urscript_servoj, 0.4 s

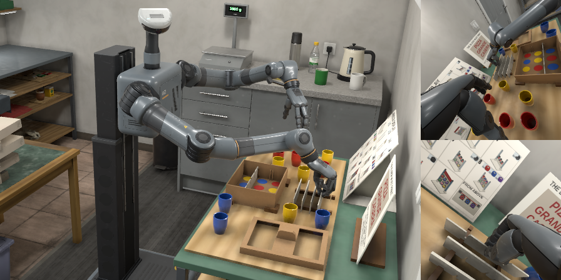R joints 62 26 -54 63 36 -64 49, 767 -93 64, 0 0 -100, 100 -2 0, 0, tips 16 38 124, 24 51 125, 6 51 124, -13 40 62. L joints 45 65 -25 110 83 -75 0, 596 206 211, -1 0 -100, -70 72 1, 96, tips 17 13 122, 29 -106 123, 6 -107 125, -13 -40 67. Torso joints 635. Base. Camera 824 -1721 878, -27 89 -37, 95 31 5
servoj([1.0860, 0.4552, -0.9341, 1.0926, 0.6336, -1.1148, 0.8560]) # right
rq_move(255) # right
set_thumb([0.016, 0.038, 0.124]) # right
set_index([0.024, 0.051, 0.125]) # right
set_middle([0.006, 0.051, 0.124]) # right
set_ring([-0.013, 0.040, 0.062]) # right
servoj([0.7823, 1.1275, -0.4395, 1.9128, 1.4505, -1.3172, -0.0087]) # left
rq_move(0) # left
set_thumb([0.017, 0.013, 0.122]) # left
set_index([0.029, -0.106, 0.123]) # left
set_middle([0.006, -0.107, 0.125]) # left
set_ring([-0.013, -0.040, 0.067]) # left
set_torso([0.635])
set_base([0.000, 0.000, 0.0000])

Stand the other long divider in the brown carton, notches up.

servoj([1.1001, 0.5378, -0.8648, 1.2921, 0.6521, -1.2865, 0.8694]) # right
set_thumb([0.022, 0.074, 0.105]) # right
set_index([0.022, 0.030, 0.115]) # right
set_middle([0.006, 0.035, 0.114]) # right
set_ring([-0.013, 0.041, 0.058]) # right
servoj([0.7825, 1.1277, -0.4395, 1.9141, 1.4501, -1.3174, -0.0074]) # left
